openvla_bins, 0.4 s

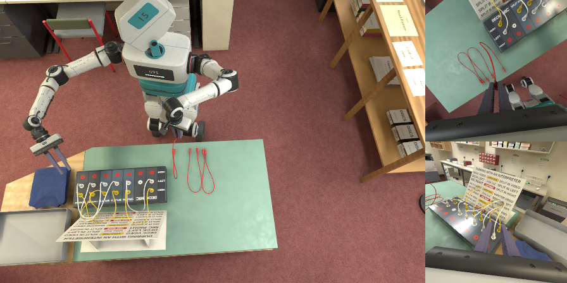R -706 136 1337, 48 85 20, -83 52 -22, 26. L -162 -32 1318, -3 39 92, -93 -35 12, 11. Base. Camera 1507, 2 -37 -93

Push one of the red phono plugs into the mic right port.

128 128 128 128 128 128 51 119 108 65 85 120 170 0 128 128 128
